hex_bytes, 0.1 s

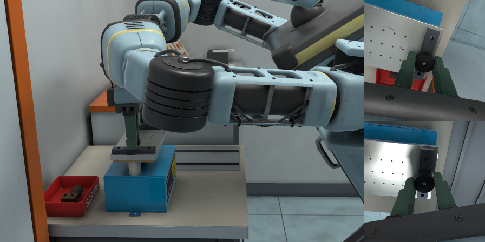R -98 332 1204, -1 100 0, -23 0 97, 29. L -112 334 1037, 1 100 0, -2 0 -100, 27. Base. Camera 1290, -1 27 96, 100 4 0

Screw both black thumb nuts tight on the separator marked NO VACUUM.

8008017FA801806893A5D8028048028007FB892AA5800800800
